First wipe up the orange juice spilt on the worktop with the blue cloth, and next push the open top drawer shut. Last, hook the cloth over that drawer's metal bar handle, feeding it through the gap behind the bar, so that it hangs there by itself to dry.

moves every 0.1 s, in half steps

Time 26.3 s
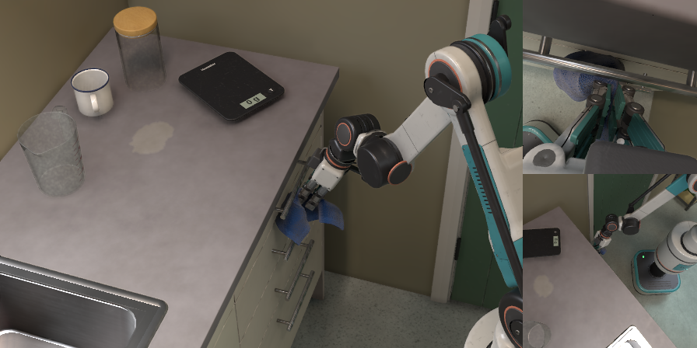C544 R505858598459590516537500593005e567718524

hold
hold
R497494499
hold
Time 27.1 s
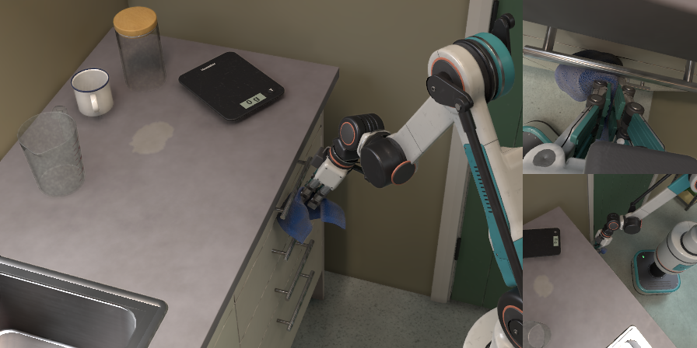C544 R508856597457589517536500593005e568717523

R546470486504502511500
R548462485507500517500
R542456486506500521500
R530446490508500525500
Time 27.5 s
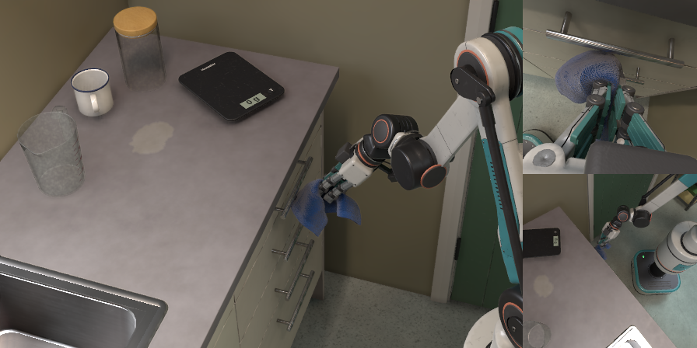C544 R517848594446581521537500593005e577711519

R520438492510500526500
R515434494512502530500
R513432495513502532500
R511436496512500530500
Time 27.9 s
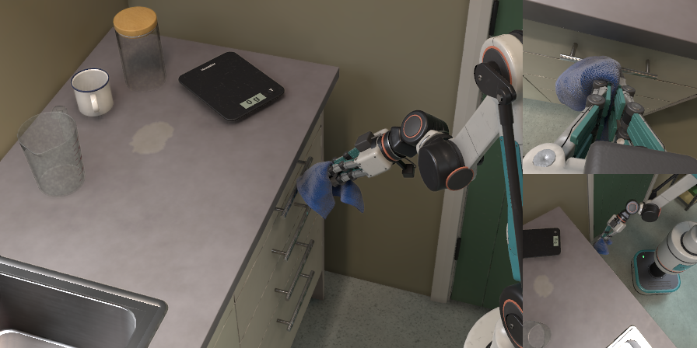C544 R520833593430565528537500593005e584706512

R509442496510500526500
R507458497506500519500
R503474497503500514500
R501486497503500507500
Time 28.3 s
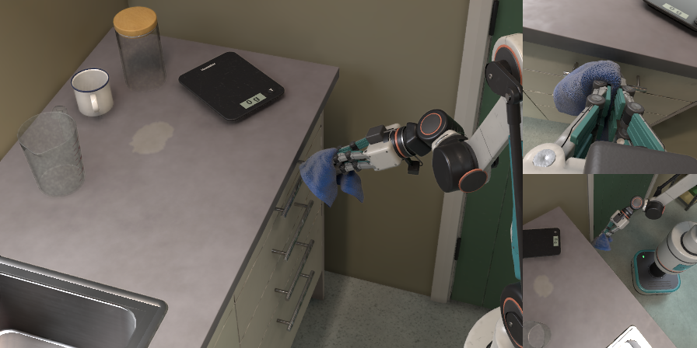C544 R522826593422555531537500593005e588704510

hold
hold
hold
hold
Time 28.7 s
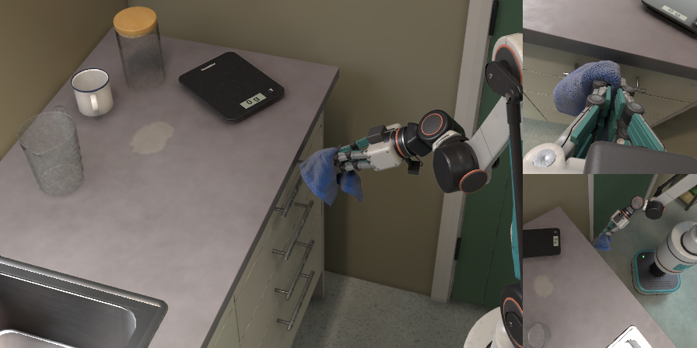C544 R522826593422554531537500593005e588704510

hold
R497498497
hold
hold
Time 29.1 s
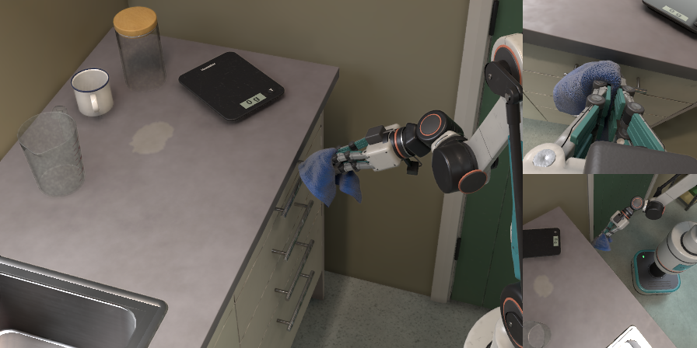C544 R521826593422554531537500593005e588704510

hold
hold
hold
hold
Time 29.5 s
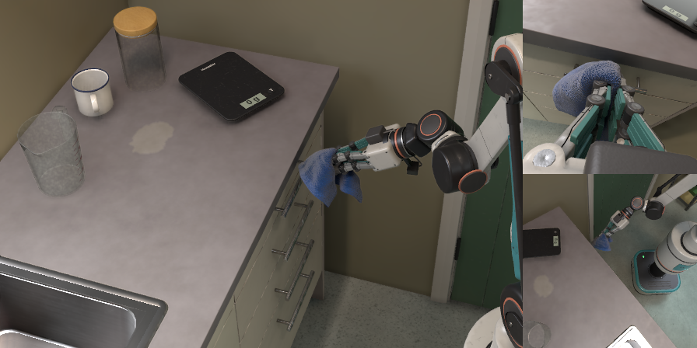C544 R521826593422554531537500593005e588704510

hold
hold
hold
hold
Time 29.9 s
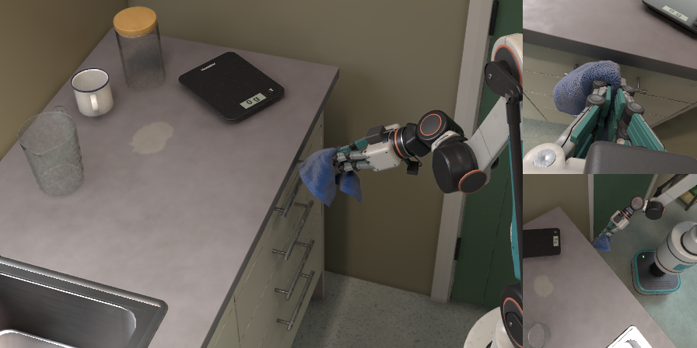C544 R521826593422554531537500593005e588704510

hold
hold
hold
R497498503500510500500
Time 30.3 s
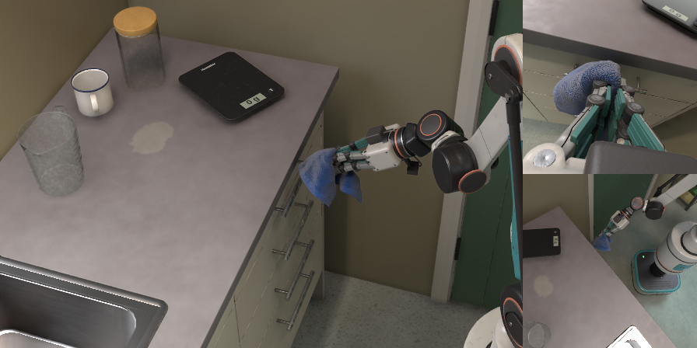C544 R521826593422554532538500593005e588704510

R492500507500520500500
R487500510500528500500
R483500511500534500500
R482500514500536500500
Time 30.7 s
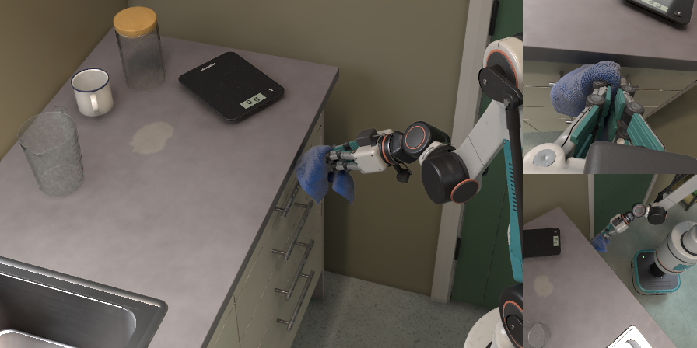C544 R518827596431555548557500582005e585703507

R484500513500538500500
R484500513500538500500
R484500513500538500500
R484500513500536500500
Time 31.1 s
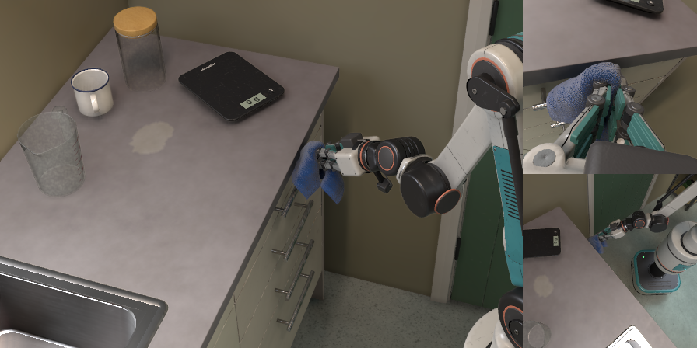C544 R514827599447555564578501563005e579703505

R484502513502534499500
R485512510503524501500
R487526505
R491532504497494499500
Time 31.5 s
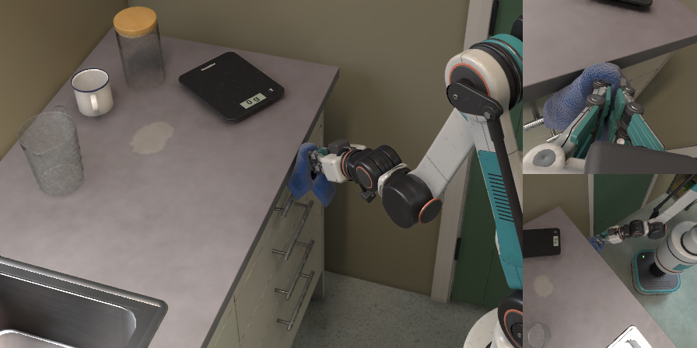C544 R510832601455554571585500553005e572706507

R494532502497480497500
R496528501497472497500
R492524501497466497500
R488518503494464496500
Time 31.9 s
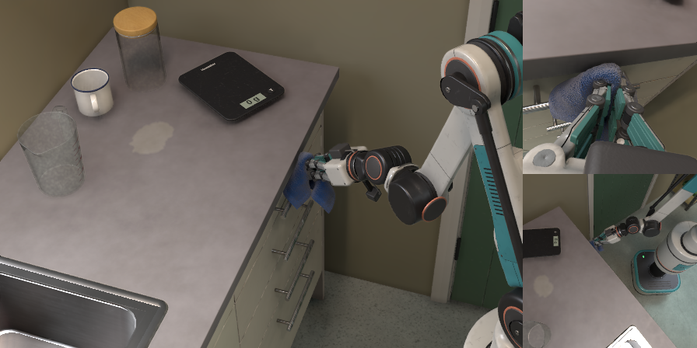C544 R508838601443557559571500570005e572710515

R484514504493464494500
R484512502494464491500
R486512501494466491500
R491512499490468487500
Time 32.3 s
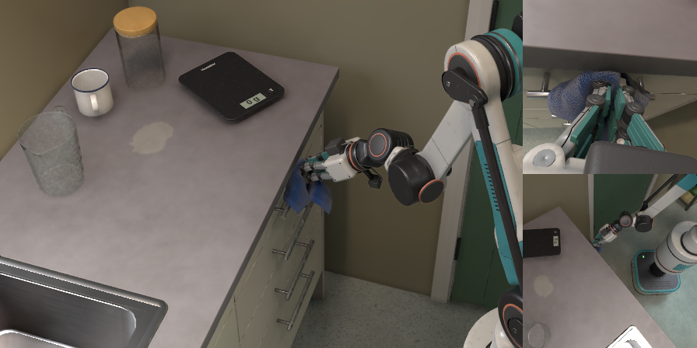C544 R505842602434564539551500586005e574713520

R499512498489472483500
R505510496491478482500
R506508498494484485500
R504504499496492491500
